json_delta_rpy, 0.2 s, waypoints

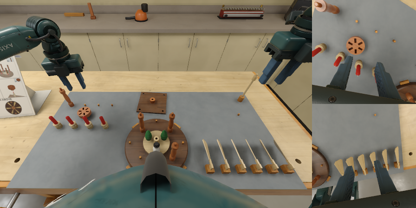R 420 -334 291, 0 0 -100, -1 -100 0, 36. L 524 319 180, 0 -1 -100, 23 -97 1, 40. Base. Head 0 47. Camera 109 0 521, 68 0 -73, 0 -100 0

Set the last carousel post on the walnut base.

{"right": {"position": {"x": -0.1, "y": 0.3, "z": 0.0}}, "left": {"position": {"x": 22.2, "y": 50.7, "z": -1.9}, "rotation": {"roll": 0.3, "pitch": 0.1, "yaw": -1.8}}, "base": {"forward": -0.6, "left": -0.3, "turn_left": 0.0}, "head": {"pan": 0.3, "tilt": -0.1}}
